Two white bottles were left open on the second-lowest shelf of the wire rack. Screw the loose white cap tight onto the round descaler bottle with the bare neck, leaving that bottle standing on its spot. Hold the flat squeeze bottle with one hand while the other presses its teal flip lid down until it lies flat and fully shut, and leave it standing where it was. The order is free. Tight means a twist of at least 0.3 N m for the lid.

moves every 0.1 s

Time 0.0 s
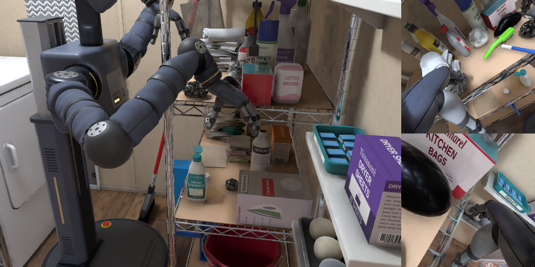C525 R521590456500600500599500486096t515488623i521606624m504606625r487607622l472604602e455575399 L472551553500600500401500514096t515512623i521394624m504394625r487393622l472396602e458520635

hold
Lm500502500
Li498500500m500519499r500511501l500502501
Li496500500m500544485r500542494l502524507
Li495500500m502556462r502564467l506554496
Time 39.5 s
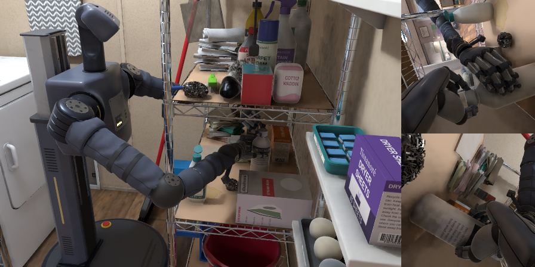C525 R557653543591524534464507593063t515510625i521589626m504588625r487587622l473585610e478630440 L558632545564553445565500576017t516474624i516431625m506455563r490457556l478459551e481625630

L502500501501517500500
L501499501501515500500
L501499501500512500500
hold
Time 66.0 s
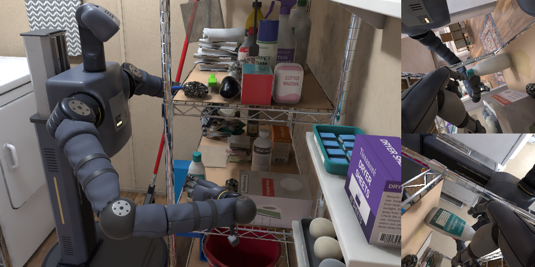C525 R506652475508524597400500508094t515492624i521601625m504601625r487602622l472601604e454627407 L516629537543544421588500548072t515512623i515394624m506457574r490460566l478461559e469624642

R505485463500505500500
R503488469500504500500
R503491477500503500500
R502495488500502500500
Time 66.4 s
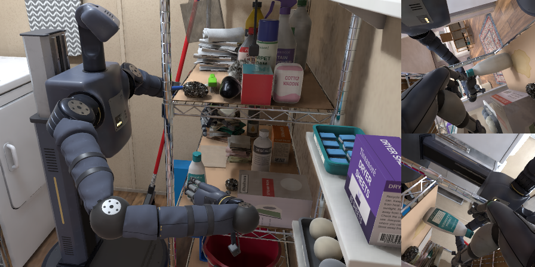C525 R507647463513524596401500514094t515492624i521601625m504601625r487602622l472601604e451623403 L516629536543544421588500548072t515512623i515394624m506457574r490460566l478461559e469623642

hold
hold
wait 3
R499501500
hold
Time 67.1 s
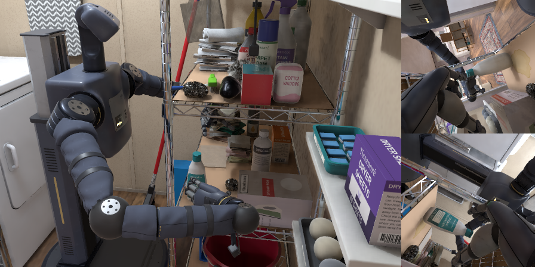C525 R507647463514524596401500514094t515492624i521601625m504601625r487602622l472601604e450623403 L516628536543544421588500548072t515512623i515394624m506457574r490460566l478461559e469623642

hold
hold
hold
hold
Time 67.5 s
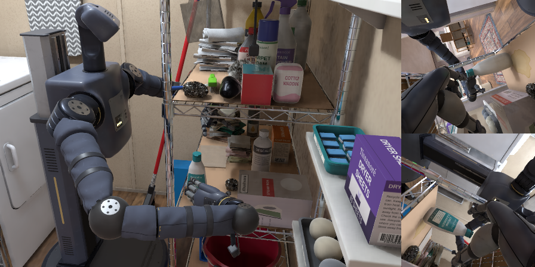C525 R507647463514524596401500514094t515492624i521601625m504601625r487602622l472601604e450623403 L516629536543544421588500548072t515512623i515394624m506457574r490460566l478461559e469623642

hold
hold
hold
hold
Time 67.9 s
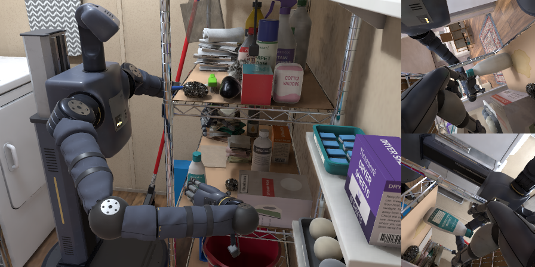C525 R507647463514524596401500514094t515492624i521601625m504601625r487602622l472601604e450623403 L516628536543544421588500548072t515512623i515394624m506457574r490460566l478461559e469623642

done
